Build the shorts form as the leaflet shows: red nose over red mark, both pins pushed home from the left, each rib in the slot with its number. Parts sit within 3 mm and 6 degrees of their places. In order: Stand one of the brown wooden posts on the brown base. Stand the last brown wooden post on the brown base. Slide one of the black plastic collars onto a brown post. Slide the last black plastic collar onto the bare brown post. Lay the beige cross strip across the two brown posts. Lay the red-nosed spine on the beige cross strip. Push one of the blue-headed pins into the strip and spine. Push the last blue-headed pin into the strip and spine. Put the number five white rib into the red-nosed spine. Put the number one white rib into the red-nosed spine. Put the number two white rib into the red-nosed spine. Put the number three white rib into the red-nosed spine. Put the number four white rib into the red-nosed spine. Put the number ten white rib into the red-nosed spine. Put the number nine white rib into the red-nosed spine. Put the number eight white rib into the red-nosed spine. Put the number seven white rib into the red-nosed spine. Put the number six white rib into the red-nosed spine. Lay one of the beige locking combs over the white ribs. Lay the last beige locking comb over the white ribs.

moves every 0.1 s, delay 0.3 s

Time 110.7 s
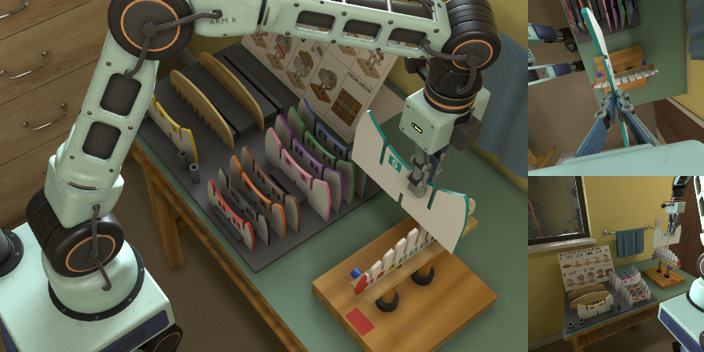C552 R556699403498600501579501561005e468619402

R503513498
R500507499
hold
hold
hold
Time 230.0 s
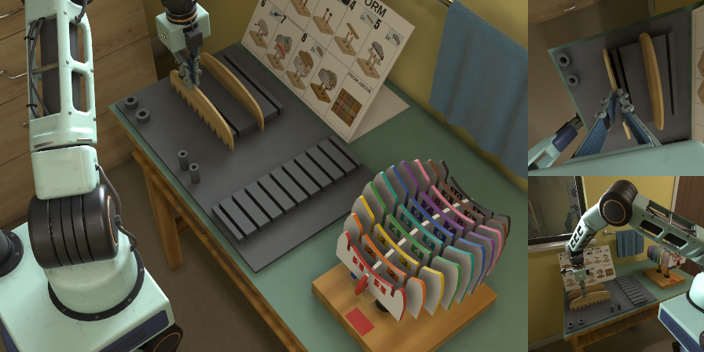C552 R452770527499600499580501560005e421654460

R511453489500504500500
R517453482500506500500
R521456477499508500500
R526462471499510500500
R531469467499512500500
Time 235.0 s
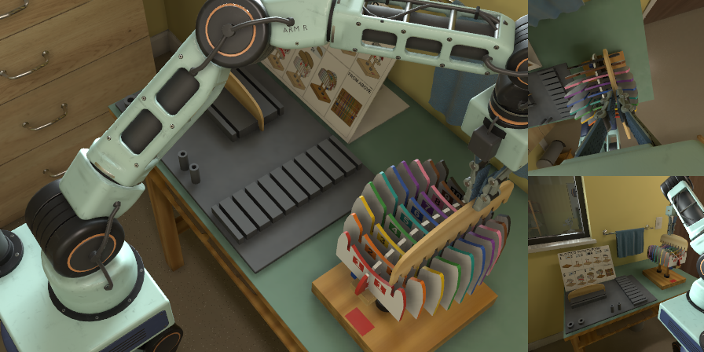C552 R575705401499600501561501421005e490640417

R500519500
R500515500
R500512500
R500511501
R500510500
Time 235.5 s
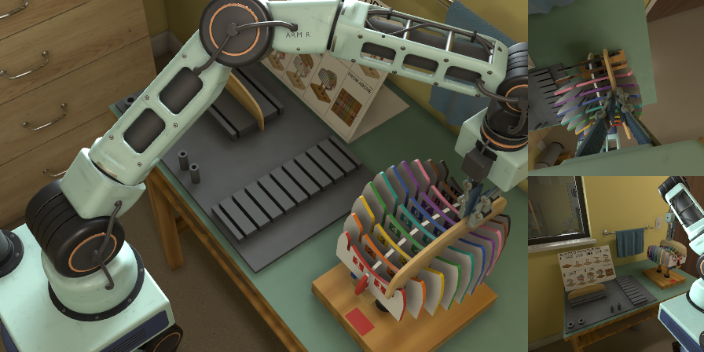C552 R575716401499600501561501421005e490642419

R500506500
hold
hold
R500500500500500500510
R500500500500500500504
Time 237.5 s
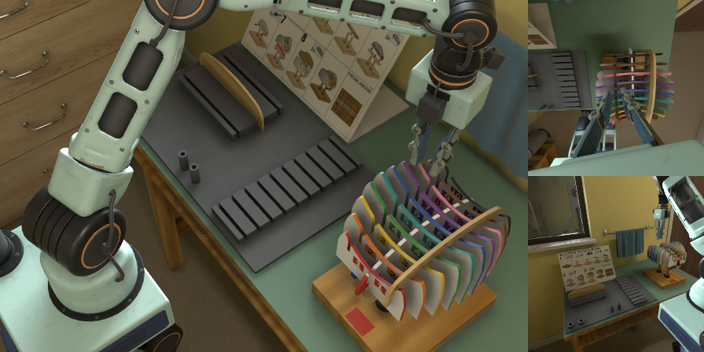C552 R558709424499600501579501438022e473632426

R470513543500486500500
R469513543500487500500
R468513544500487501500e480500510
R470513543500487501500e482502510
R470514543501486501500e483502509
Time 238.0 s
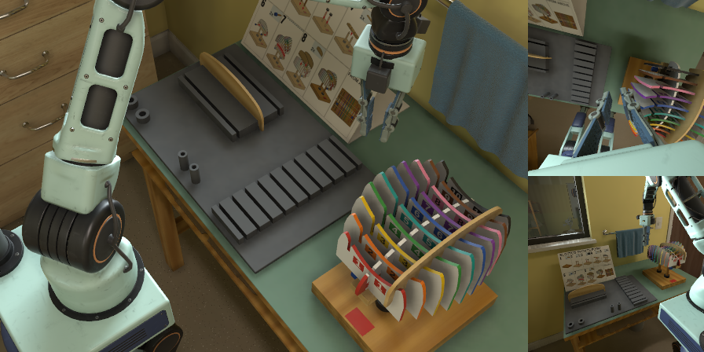C552 R541716447500600500592501461022e458628431

R469513543501486500500
R469513542500487500500
R469514543500487500500
R469514544500486500500
R469513544501486500500
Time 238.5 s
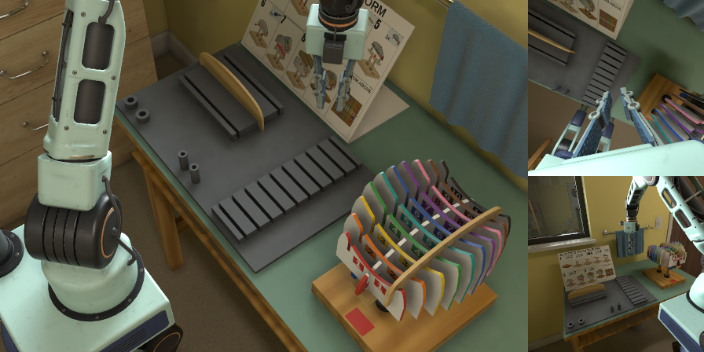C552 R523724470499600500599501485022e447628436

R469513543501487501500
R469514542500487501500
R469514544500486500500
R470513544501487500500
R469513543501487500500
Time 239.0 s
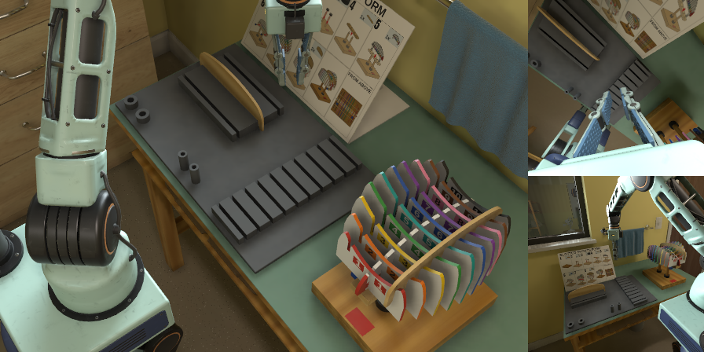C552 R506731493499600500599501510022e441632442

R469514543501486500500e490519518
R468514544501486500500
R469514544501487500500
R470514543501487500500
R470517541501487500500
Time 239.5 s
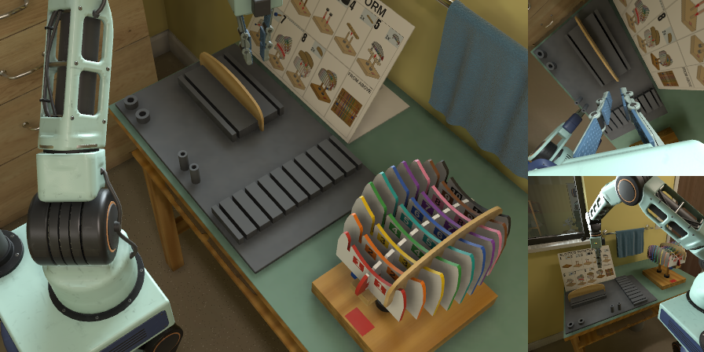C552 R488739517499600499593501536022e436641452

R474525536501489500500
R479532530501491500500
R486535521501493501500
R493533511
R498525504501499500500
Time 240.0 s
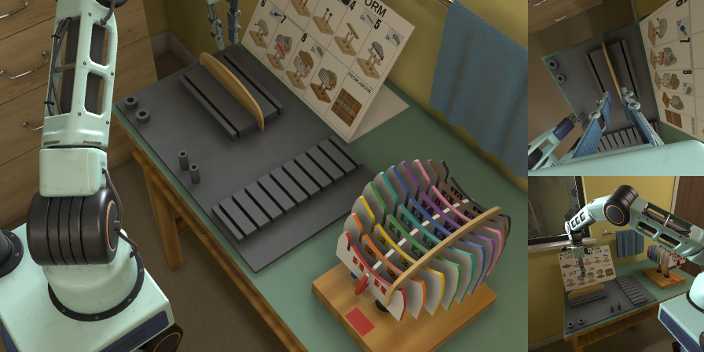C552 R472749538499600499583501556022e433656462

R499517501
R500507501
hold
hold
hold
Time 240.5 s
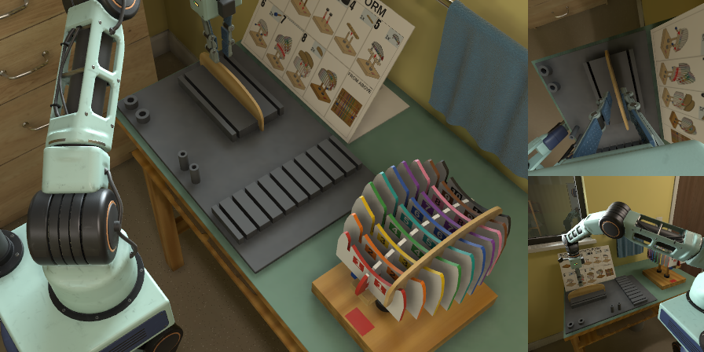C552 R469763542499600499580501560022e434666467

R500504500
R500508500
R500513499
R500515500
R500514500
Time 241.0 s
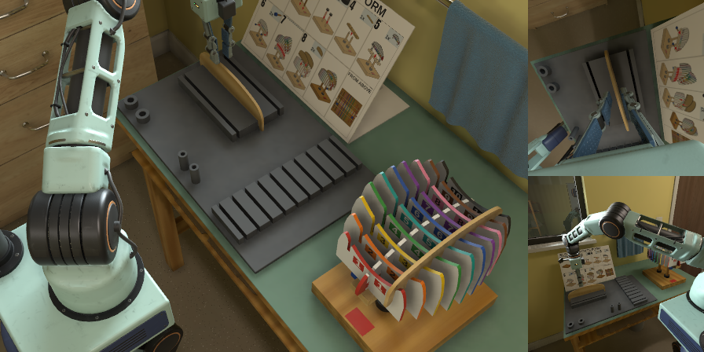C552 R469764542499600500580501560022e434667467

R500510500
R500505500
hold
hold
R500500500500500500478
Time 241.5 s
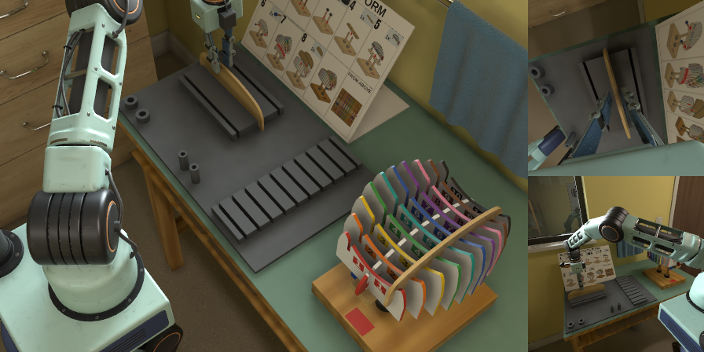C552 R469771542499600500580501560022e434670468

hold
hold
hold
hold
hold
hold
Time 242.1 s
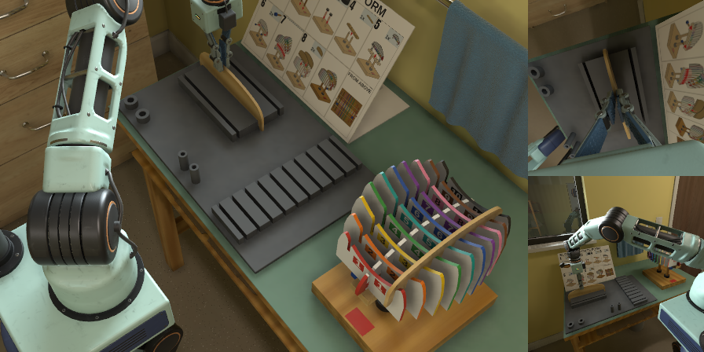C552 R469771542499600500580501560006e434670468

hold
R500494500
R500487500
R501476499
R502468497
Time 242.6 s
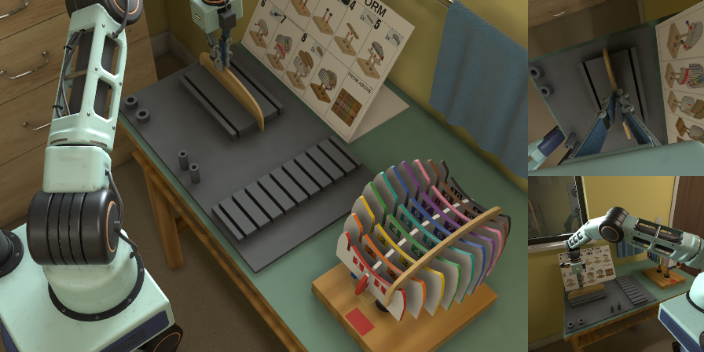C552 R469771542499600500580501560005e434670468

R505458493500502500500
R508453488500505500500e496474488
R513452482499507500500
R517456476499509500500
R523462469500511500500
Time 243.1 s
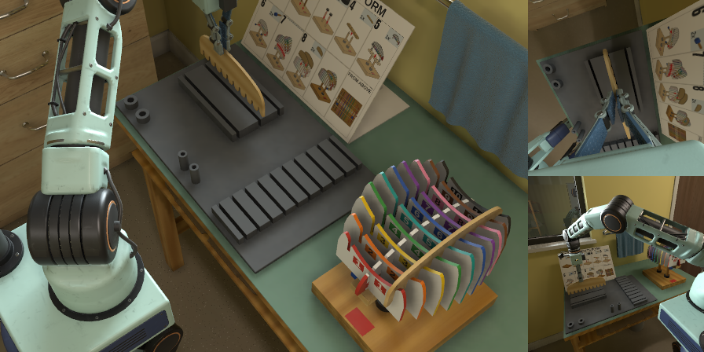C552 R471754540499600500581501558005e434662465

R525467464500513500500
R527473462499514500500
R529478460498514500500
R530481459499515500500
R530480458499515500500
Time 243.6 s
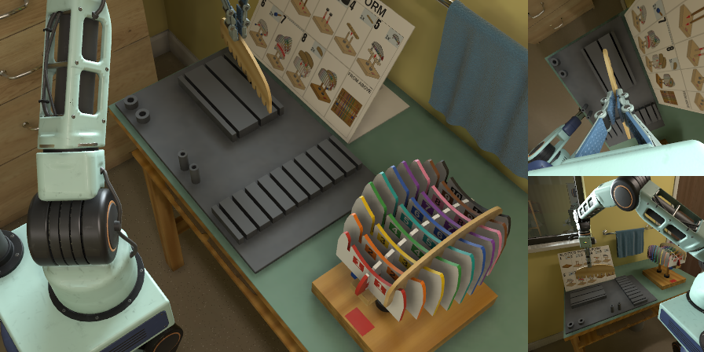C552 R482733525499600501591500541005e434645455

R529480459499515500500
R529481459499515500500e505486485
R530481458499515500500e505488486
R529481459500515500500
R530481459500515500500
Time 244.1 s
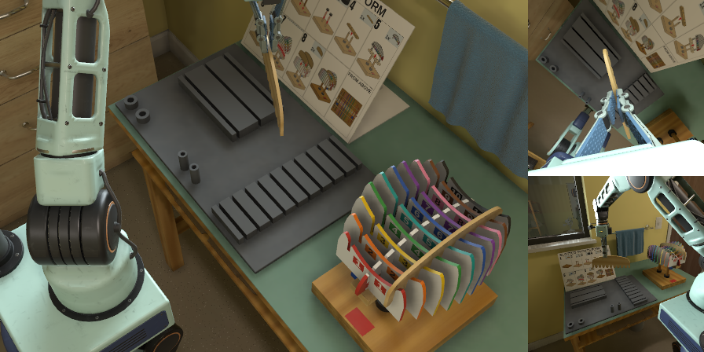C552 R498722503499600500599501514005e437633444

R530481459499515500500
R529481459499515500500
R529481459499515500500
R529481459499515500500
R530480459499515500500
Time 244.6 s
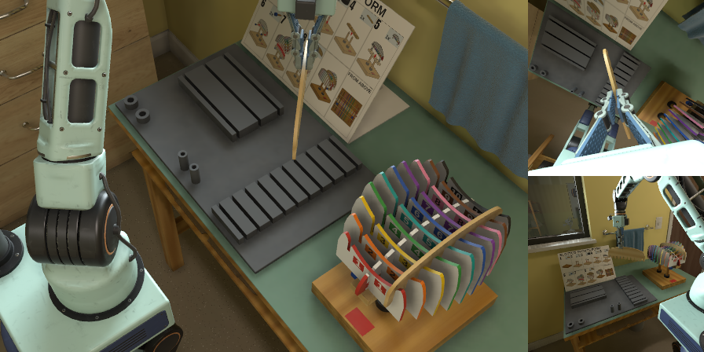C552 R515712481499600501599501485005e441627436

R529481460500515500500
R529481459500515500500
R529481459500515500500e517502496
R529481459499515500500
R530481459499515499500
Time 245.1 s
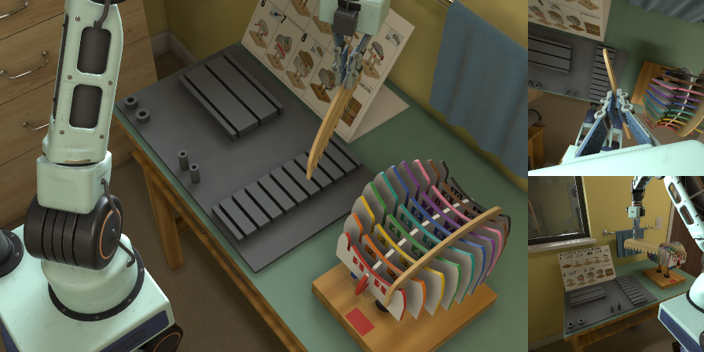C552 R532701459499600501591502458005e449624430

R530481459499515499500
R529483459500514500500
R527487462500514500500
R524497467500512500500
R519508474499510499500
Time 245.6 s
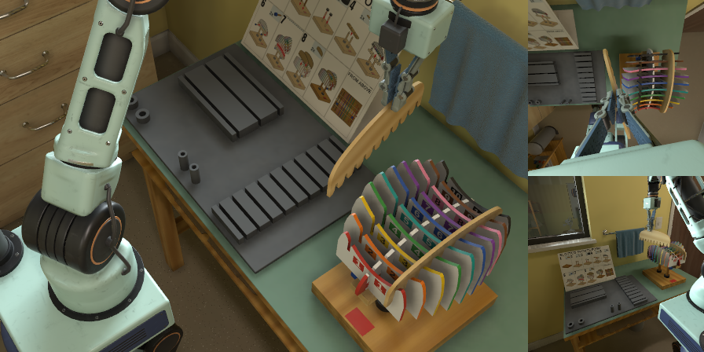C552 R548691436499600500575501434005e460626427

R513520482499507499500
R507525489
R503522495500501500500
R501514499500501500500
R500507500
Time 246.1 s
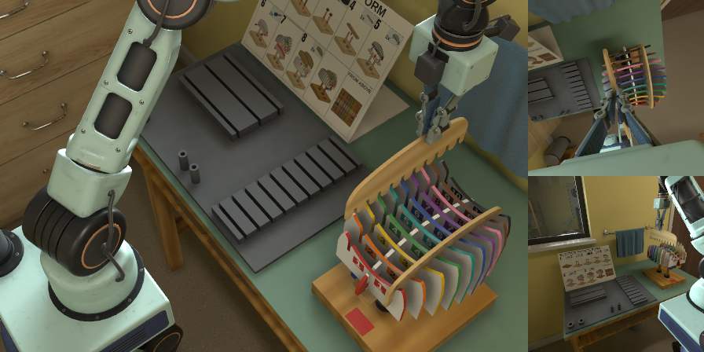C552 R559694422499600501561501421005e472630424

hold
R500500500
hold
R500500500
R500504500
R500508500
R500510500499500500500
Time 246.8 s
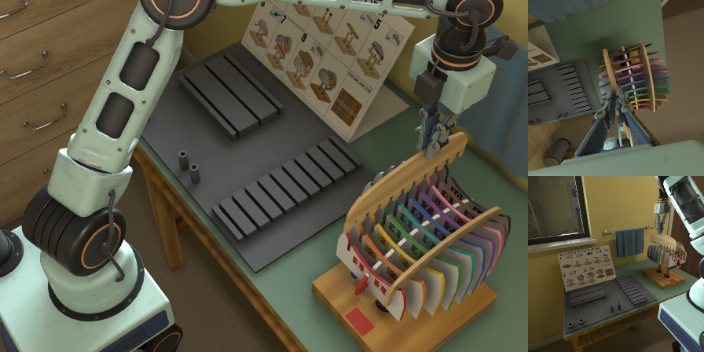C552 R560700422499600501561501421005e472631425

R500510500
R500512500
R500515500
R500520501e501505507
R500522501e502506507
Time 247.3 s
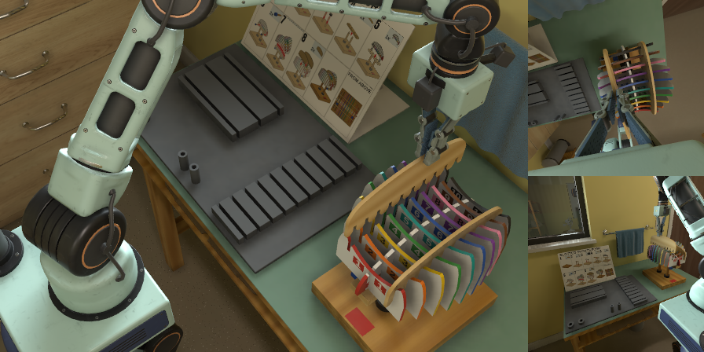C552 R560704421499600500561500421005e472632426

R500521500e502505505
R500518499e502504504
R500515500e502503503
R500512500e501503502
R500511499e501503502
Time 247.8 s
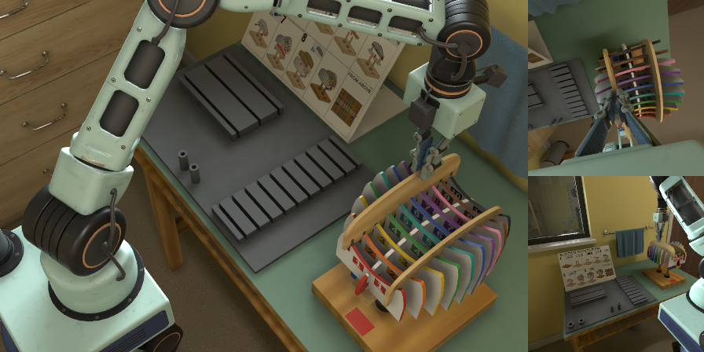C552 R560715422499600500561501421005e473634429

R500510500e501503502
R500506500e501501502
Re500500501
hold
hold
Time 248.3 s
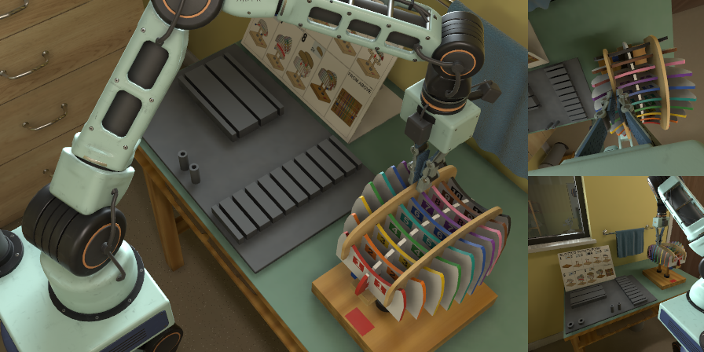C552 R560722422499600500561501421005e474636430

R500500500500500500510
R500500500500500500504
R500497500
R500491500
R500482500
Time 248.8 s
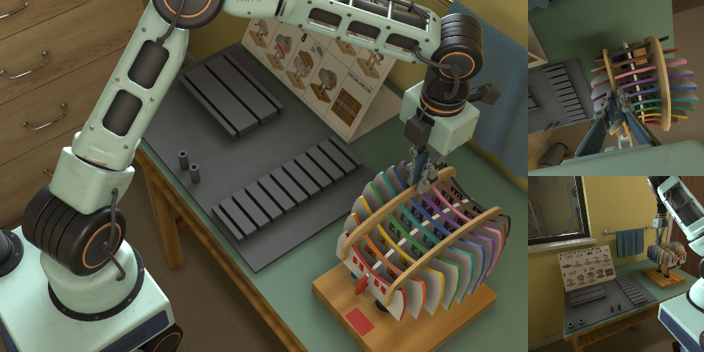C552 R560722422499600500561501421012e474636431

R500471500
R500462500
R499457501500499501500
R497459501498496503500
R495467501497494505500
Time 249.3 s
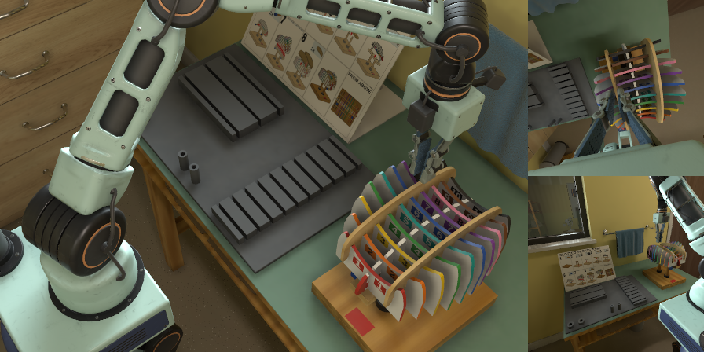C552 R560712422499600500561500421010e473634429

R493476502495492507500
R490485503493489510500
R489493504492487511500
R488500504492487511500
R488505504493487511490
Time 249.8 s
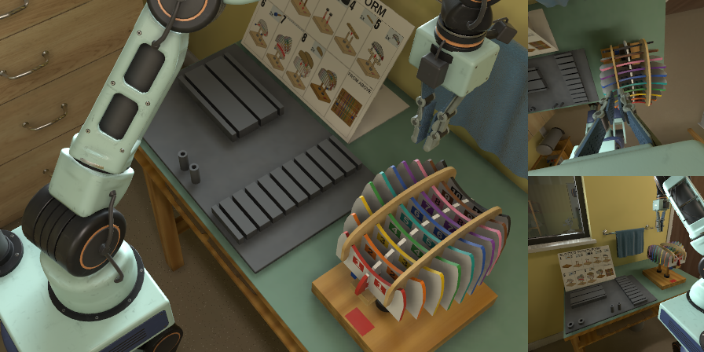C552 R557694422492599493569501427010e474633425

R488508504492487512500
R488510503492487512500
R488511503492487511500
R488513503492486511500
R488515504492486511500
